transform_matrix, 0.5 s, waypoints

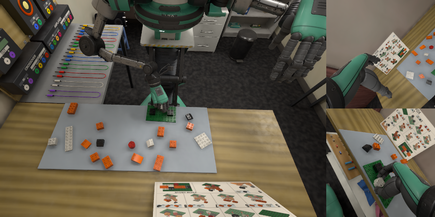R 323 -15 33, 3 -1 -100, 87 49 2, 28, tips 15 25 124, 24 67 125, 6 69 125, -10 43 56, -22 42 51. L 458 262 486, 0 0 -100, -97 25 0, 96, tips 15 12 123, 21 -106 124, 4 -106 125, -13 -107 122, -28 -104 102. Base. Camera 773 -18 739, -53 1 -85, -3 100 3
right matrix: -0.491 0.871 0.029 0.323 0.871 0.491 -0.009 -0.015 -0.023 0.021 -1.000 0.033; gripper: 0.028; thumb: 0.015 0.025 0.124; index: 0.024 0.067 0.125; middle: 0.006 0.069 0.125; ring: -0.010 0.043 0.056; little: -0.022 0.042 0.051
left matrix: -0.254 -0.967 0.000 0.458 -0.967 0.254 -0.003 0.262 0.003 0.000 -1.000 0.486; gripper: 0.096; thumb: 0.015 0.012 0.123; index: 0.021 -0.106 0.124; middle: 0.004 -0.106 0.125; ring: -0.013 -0.107 0.122; little: -0.028 -0.104 0.102
base: 0.000 0.000 0.000

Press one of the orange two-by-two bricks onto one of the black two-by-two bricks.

right matrix: -0.513 0.858 0.028 0.329 0.858 0.514 -0.012 -0.014 -0.025 0.018 -1.000 0.055; gripper: 0.042; thumb: 0.015 0.018 0.124; index: 0.024 0.076 0.125; middle: 0.006 0.075 0.125; ring: -0.010 0.040 0.062; little: -0.021 0.040 0.056
left matrix: -0.255 -0.967 0.000 0.458 -0.967 0.255 -0.003 0.261 0.003 -0.001 -1.000 0.486
